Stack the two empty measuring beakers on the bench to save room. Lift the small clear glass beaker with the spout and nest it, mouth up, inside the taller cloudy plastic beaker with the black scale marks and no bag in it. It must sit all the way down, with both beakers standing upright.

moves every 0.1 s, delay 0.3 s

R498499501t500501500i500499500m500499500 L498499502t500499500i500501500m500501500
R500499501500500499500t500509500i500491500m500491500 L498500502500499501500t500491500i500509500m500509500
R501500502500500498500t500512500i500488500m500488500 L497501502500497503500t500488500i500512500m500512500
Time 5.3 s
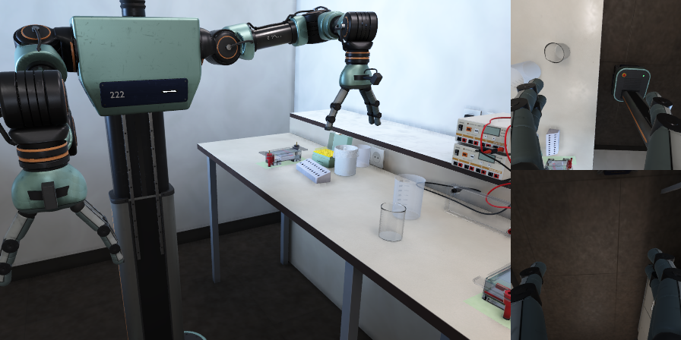C518 R431577378500600500590500543126t500425646i512574647m488574647e398545446 L563554510500600500410500457126t500575645i512426647m488426647e548493589

R504500503500501496500t500511500i500489500m500489500 L497504501499493506500t500489500i500511500m500511500
R508501505500501494500t500506500i500499500m500499500 L497507500499489509500t500494500i500502500m500502500
R511502506500501492500t500507502i500494501m500494501 L498508500500487511500t500493502i500506501m500506501
R512502506501502492500t500498500i500497500m500497500 L500508501500486512500t500502500i500503500m500503500
R511502506501502492500t500500499i500497499m500497499 L501506501501485511500t500500499
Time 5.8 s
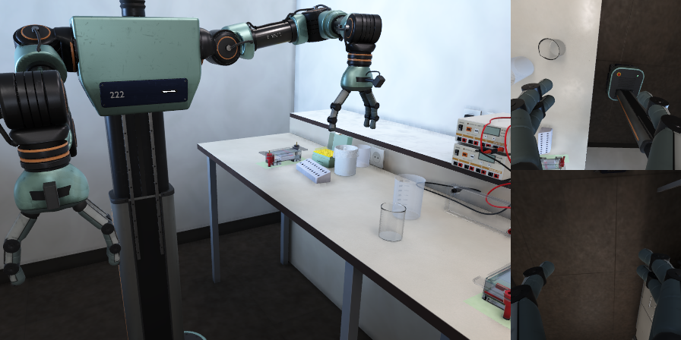C518 R434577379505600500590495543107t500438646i512562647m488562647e398546446 L563556510491600499415492448107t500562646i512438647m488438647e548491588

R511501506500502491500t500500498i500499499m500499499 L503505501502484511500t500500498i500501499m500501499
R511502507500502491500t500509501i500495501m500495501 L506503503503484511500t500494500i500504500m500504500
R511502506501502491500t500523501i500483501m500483501 L508502504503485511500t500480501i500515501m500515501
R512502506501502491500t500504500i500496500m500496500 L509500505503486512500t500495501i500504501m500504501
R512501507501502492500t500494499i500504499m500504499 L509499505503486513500t500504499i500496499m500496499
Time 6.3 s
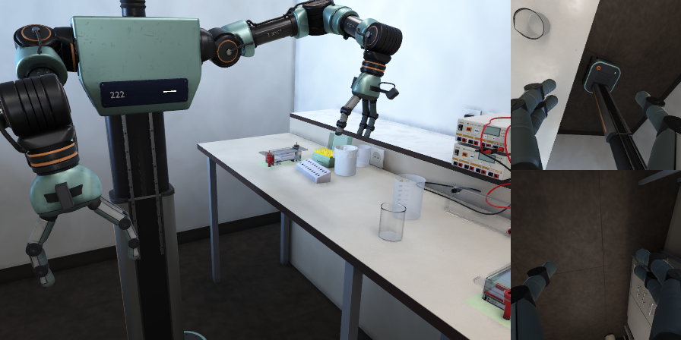C518 R441579382520598500590482539100t500441646i512558647m488558647e397550448 L565560510471596496436478427101t500560645i512442647m488442647e549484583

R512501507501502492500i500510499m500510499 L509500505502486513500
R512502507501502491500 L508502505500487514500i500494499m500494499
R512502506501502491500 L506505504498487514500
R512502506501502492500 L504508502496486512500
R512501506501502492500 L503512501495485510500
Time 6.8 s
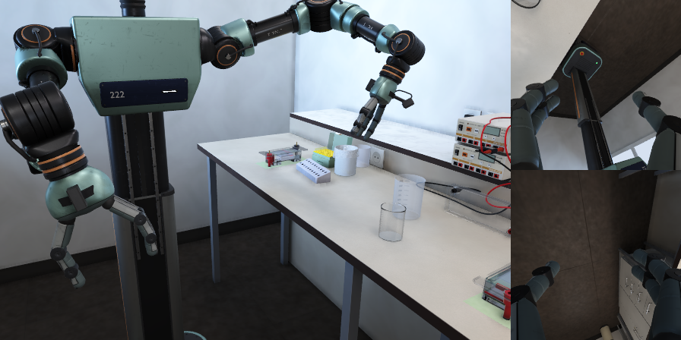C518 R449580385535594501588467536099t500441646i512557647m488557647e396554451 L570560511450586490463469413099t500559645i512443647m488443647e550483575

R511502507501503491500 L504515501495483509500
R511502507501503491500 L505516501495483508500
R511502507502502492500 L505516500495483507500
R512502506502502492500 L505517500496482507500
R512502505502502492500 L506517500497482507500
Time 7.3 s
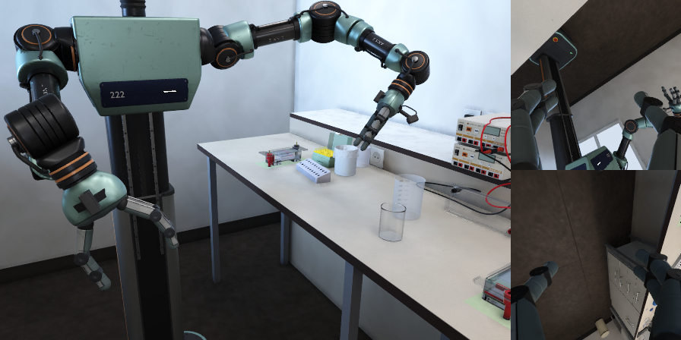C518 R456581388548587501583454531100t500441646i512558647m488558647e395559454 L573567511441574467496457410100t500559645i512442647m488442647e552492578

R512502506501502491500 L507518500497481507500
R512502506501502491500 L507518501497481506500
R511502507502502492500 L507518502498481506500
R511501507502502492500 L507517503498482506500
R512502506502502491500 L508518504499482506500
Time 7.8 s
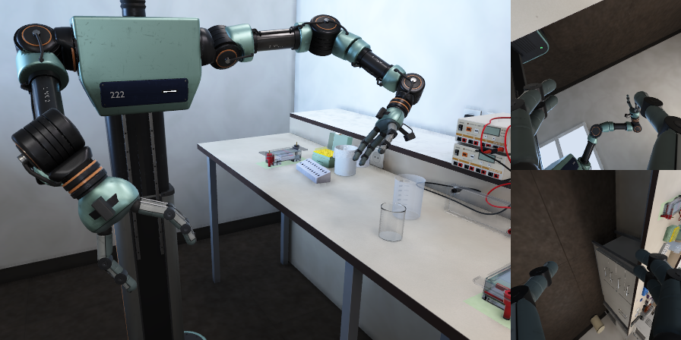C518 R464583390561579501576441526100t500441646i512558647m488558647e394562457 L578577510447563444531453417101t500559645i512442647m488442647e551502584

R512502505502502491500 L508518505499482506500
R512503506502502492500 L508518506499481507500e495519514
R512502506502502492500 L508518507499482507500e495516513
R512501507502502491500 L507518508500482507500e497508506
R512502506502501491500 L507518509501482507500e498503503
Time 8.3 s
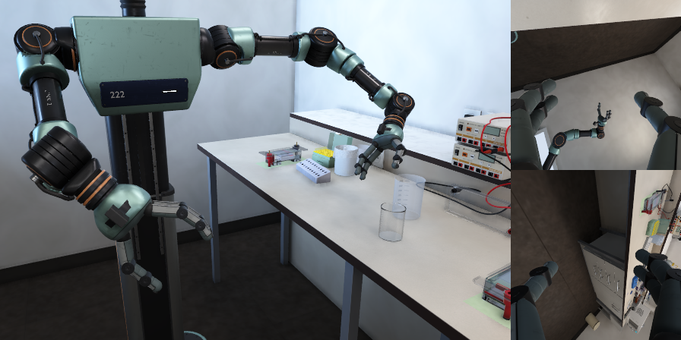C518 R471584393572569502568429521100t500441646i512558647m488558647e394565461 L584588511461556427562457434101t500559645i512442647m488442647e550511590

R512502506502501492500 L507518510501482507500e497505506
R512503506502501492500 L507518511500482507500e495510511
R512502506502502491500 L506518513500482507500e493514513
R512502506502501491500 L506519514501482508500
R512501507502501492500 L506519515501482508500
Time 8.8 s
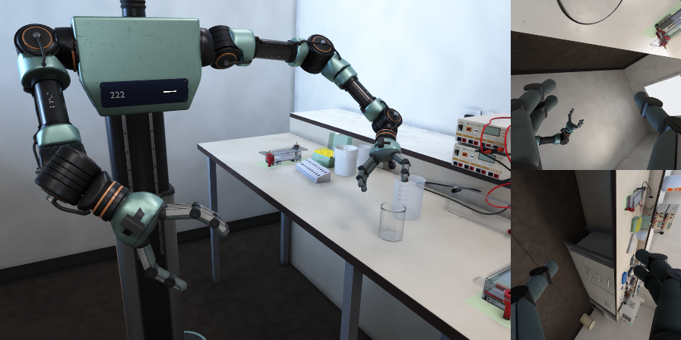C518 R478585396582558502557419517100t500441646i512558647m488558647e395568464 L589598515480553417585468459101t500559645i512442647m488442647e548515593

R512502507502501492500 L505519515501482508500
R512502506501501491500 L504520516501482508500
R512503505501501491500 L504521517501482508500
R513502506502502491500 L503521518501482509500
R513501507502501492500 L502520519502483508500
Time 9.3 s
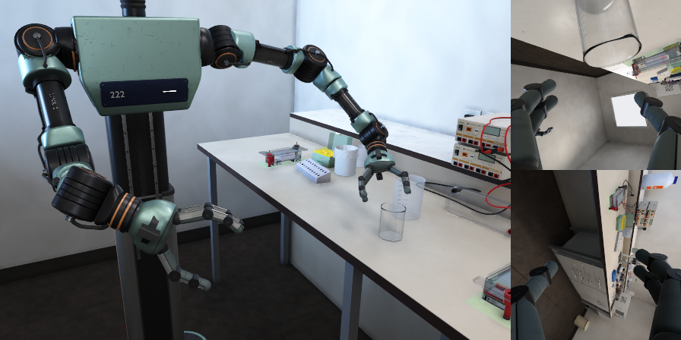C518 R486586399589545502544411513100t500441646i512558647m488558647e396570468 L594609523500552415598482488101t500559645i512442647m488442647e543523600

R511502506501501492500 L501520518502484508500
R509501505501501493500 L500518516501485507500
R507501504501501495500 L499512512501489505500
R505500503501501496500 L498508509501493504500
L498503505500496502500
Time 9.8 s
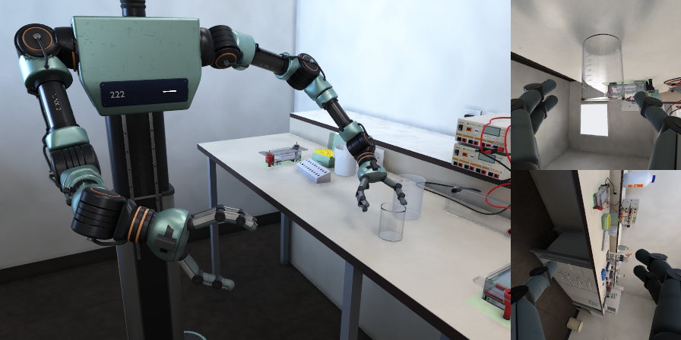C518 R493588402595531501531405509100t500441646i512558647m488558647e398571470 L596621532517555418598497519101t500559645i512442647m488442647e538530605

hold
L498498501
hold
hold
hold
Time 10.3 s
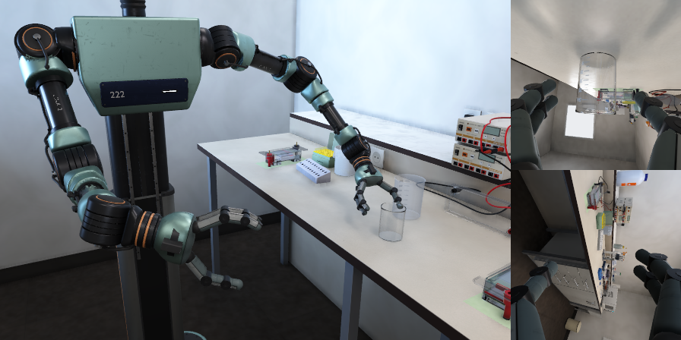C518 R495588403596528501528404508100t500441646i512558647m488558647e398571471 L596624534521556420597500526101t500559645i512442647m488442647e537531606

hold
R497498501
hold
R498498501
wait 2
L499500498t500496500i500502500m500502500
L501504494t500493500i500505500m500505500
R498499501 L502508490
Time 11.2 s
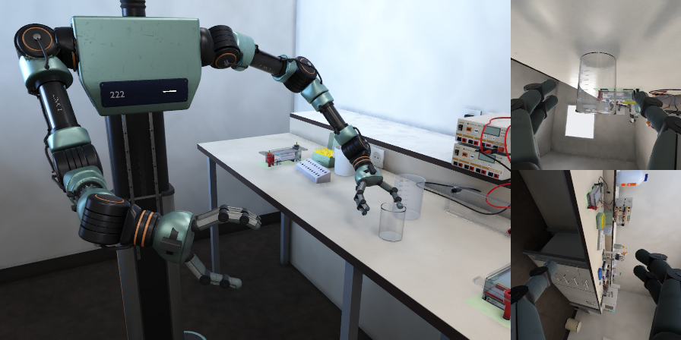C518 R494588403596528501528404508100t500441646i512558647m488558647e398571471 L596624534521556420597500525101t500559645i512442647m488442647e537531606

L503510487t500497500i500505500m500505500
L503512485i500505500m500505500
L502512485i500505500m500505500
L501511487t500498500i500505500m500505500
L501509489t500497500i500505500m500505500
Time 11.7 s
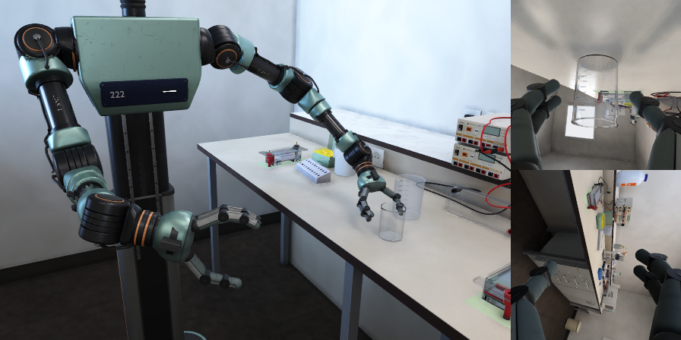C518 R494587403596528501528404508100t500441646i512558647m488558647e398571471 L598629529521556420597500525089t500553645i512448647m488448647e532544604

L501506492t500496500i500505500m500505500
L500503495t500496500i500505500m500505500
L499501498t500496500i500505500m500505500
Lt500497500i500505500m500505500
L499498500t500497500i500505500m500505500
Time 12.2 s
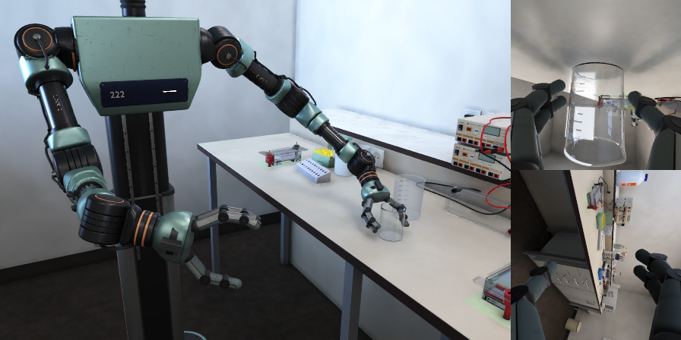C518 R494588403596528501528404508100t500441646i512558647m488558647e398571471 L599634523521556420597500525078t500550645i512455647m488455647e530553598

L499498500t500496500i500505500m500505500
Lt500496500i500505500m500505500
Lt500495500i500505500m500505500
Lt500495500i500505500m500505500
Lt500498500i500501500m500501500
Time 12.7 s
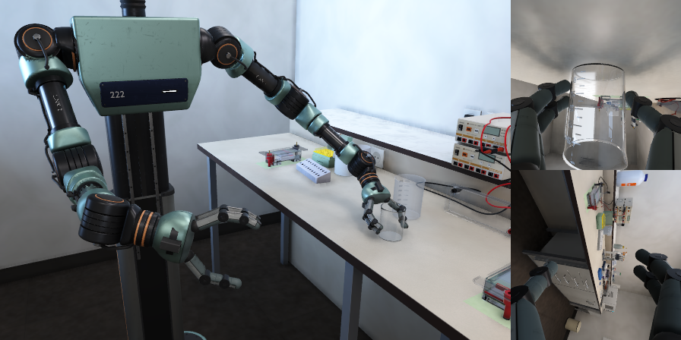C518 R494588403596528501528404508100t500441646i512558647m488558647e398571471 L599634522521556420597500525066t500544645i512462647m488462647e530553598

Lt500493500i500504500m500504500
Lt500489499i500507499m500507499
Lt500488499i500508499m500509499
Lt500488499i500510499m500510499
L498497501t500488499
L497497501
L497497501
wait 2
L499495501
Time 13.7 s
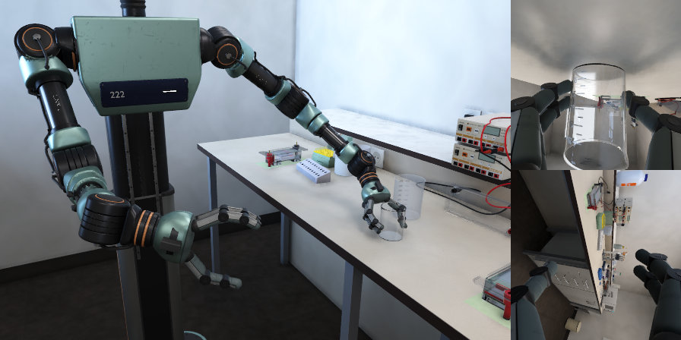C518 R494588403596528501528404508100t500441646i512558647m488558647e398571471 L599634523521556420597500525062t500543645i512463647m488463647e530552599

L498490500
L497483498500501499500
L494477493499501497500
L486476482497502495500
L479477471494504492500
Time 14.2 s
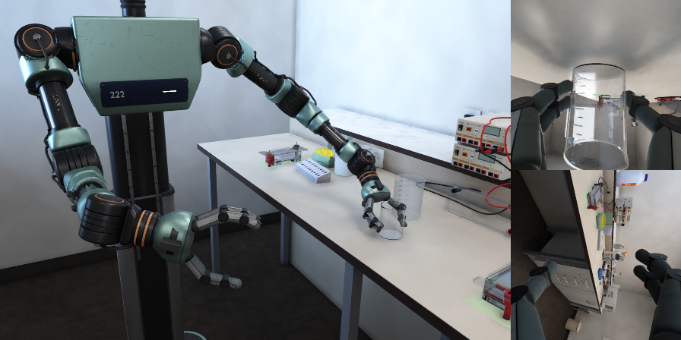C518 R494588403596528501528404508100t500441646i512558647m488558647e398571471 L599631522521556420597500525062t500543645i512463647m488463647e531549601

L474480463492505490500
L470484458492506488500
L469487456492506488500
L469487455492506487500
L470488455492506487500
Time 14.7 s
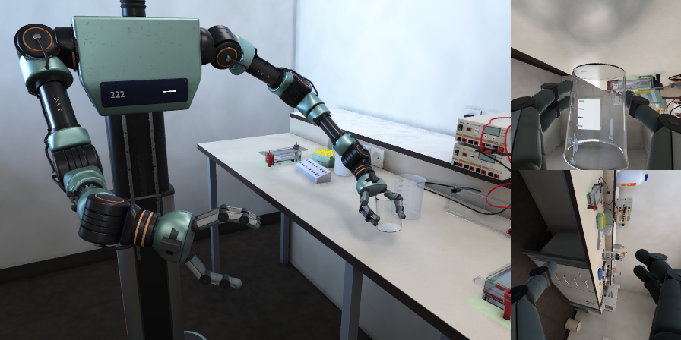C518 R494588403596528501528404508100t500441646i512558647m488558647e398571471 L590621509522547414597490520062t500543645i512463647m488463647e531546603

L469488455492506487500
L469489455493505487500
L469489455493505486500
L470488455493505486500
L470488456494505486500
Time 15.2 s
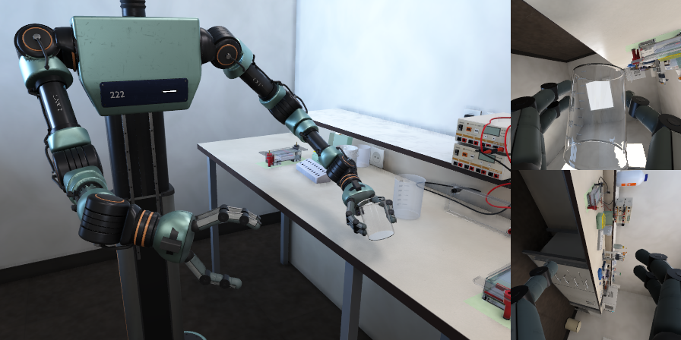C518 R494588403596528501528404508100t500441646i512558647m488558647e398571472 L575615484522529407594469512062t500543645i512463647m488463647e521563596

L470489456494505486500
L470489456494505486500
L469489454494505486500
L470489455495504486500
L470489456495504486500
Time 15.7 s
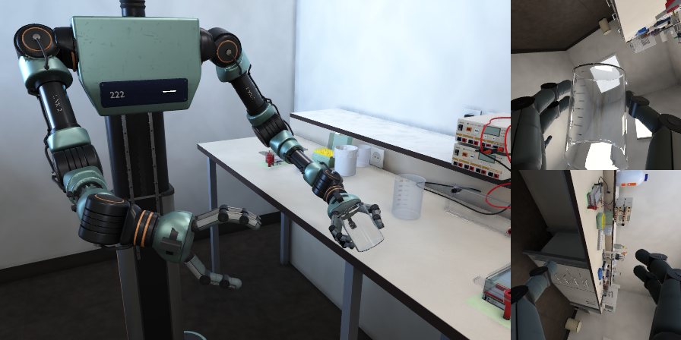C518 R494588403596528501528404508100t500441646i512558647m488558647e398571472 L559609460519512403584447510062t500542645i512463647m488463647e508578580

L471489456495504486500
L471489456495504486500
L471489456495503485500
L471489456496503485500
L471489456496503485500
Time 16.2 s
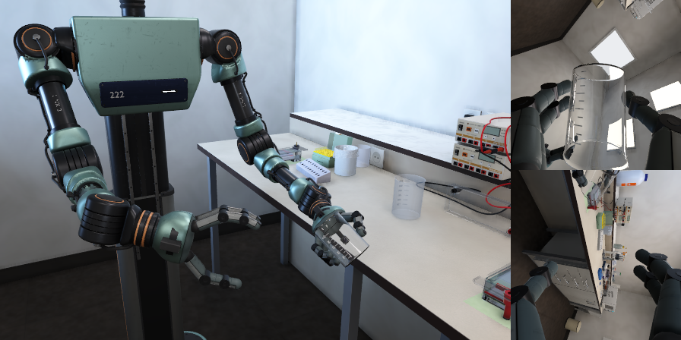C518 R494588403596528501528404508100t500441646i512558647m488558647e398571472 L544604435513498401569428510062t500542645i512463647m488463647e497585558

L470488455495503485500
L471489457496502486500
L474489461496501487500
L478491467497501488500
L484493477498501491500
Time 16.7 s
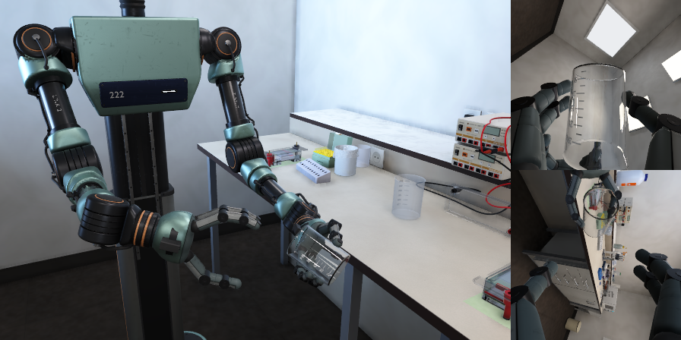C518 R494588403596528501528404508100t500441646i512558647m488558647e398571472 L529598411506487401548413514062t500542645i512463647m488463647e490582535

L490495487499501495500
L495497495
hold
hold
hold
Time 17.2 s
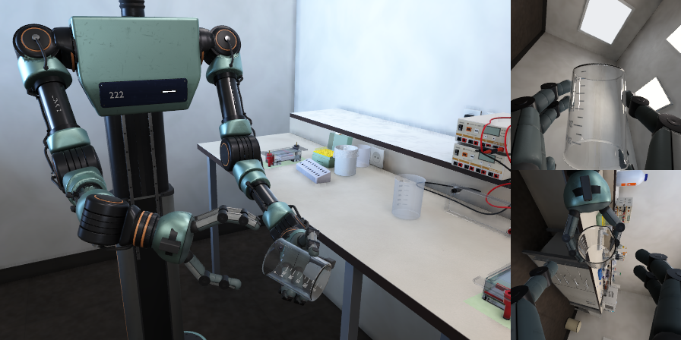C518 R494588403596528501528404508100t500441646i512558647m488558647e398571472 L520595397502482402534407518062t500542645i512463647m488463647e489577523

hold
hold
L500499502
L501499502
hold
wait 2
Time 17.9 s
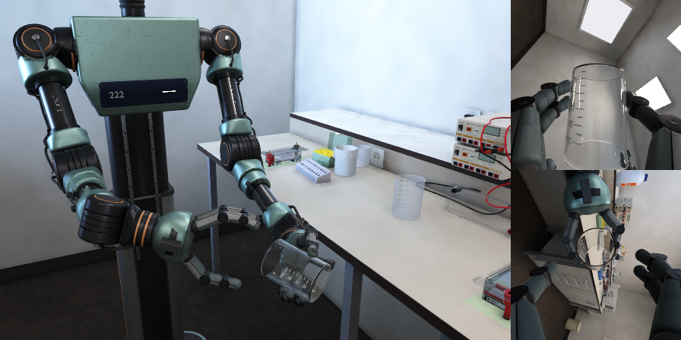C518 R494588403596528501528404508100t500441646i512558647m488558647e398571472 L520595397502482402534407517062t500542645i512463647m488463647e489577523

R506501501t500505500i500496500m500496500
R513503502499500500500
R522505503i500496500m500496500
R527506503i500496500m500496500
R525505503t500501500i500496500m500496500
R519504502t500497500i500496500m500496500
